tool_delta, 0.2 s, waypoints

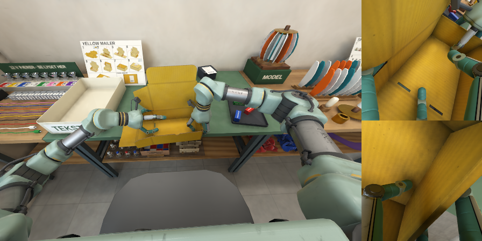R 95 494 393, 0 100 0, 99 0 12, 34, tips 0 -27 144, 19 13 146, -21 14 146. L -117 451 418, 79 46 41, 61 -68 -40, 97, tips 0 58 147, 50 -28 147, -47 -27 146. Base. Camera 1329, 0 74 67, 100 0 0

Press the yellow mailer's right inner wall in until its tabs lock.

R503501454500500500526t500487503i512505501m489504501 L490490506500500502524t500500500i496505501m468464485 B501500500
